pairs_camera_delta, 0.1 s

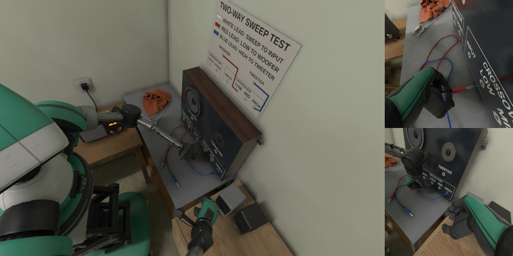R 28 329 748, -28 29 91, 67 -62 41, 19, tips 15 30 124, 21 64 125, 4 64 125, -12 65 122, -28 67 109. L -4 168 1015, 40 59 70, 61 41 -68, 0, tips 17 -36 107, 19 -53 109, 6 -44 63, -10 -43 57, -22 -41 52. Base. Camera 948, 8 -61 -79

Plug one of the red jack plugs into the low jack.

R: position x=+0 y=+0 z=+0 thumb thumb_x=+0 thumb_y=-1 thumb_z=+0 index index_x=+0 index_y=+0 index_z=+0 middle middle_x=+0 middle_y=-1 middle_z=+0 ring ring_x=+0 ring_y=+1 ring_z=+0 little little_x=+0 little_y=+0 little_z=+0 | L: position x=+7 y=-4 z=+2 rotation rx=+1.2 ry=-0.7 rz=-2.2 thumb thumb_x=+1 thumb_y=-6 thumb_z=-3 index index_x=+1 index_y=+6 index_z=-3 middle middle_x=+0 middle_y=-1 middle_z=+0 ring ring_x=+0 ring_y=+0 ring_z=+0 little little_x=+0 little_y=+0 little_z=+0 | base forward=+0 left=+0 turn_left=+0.0
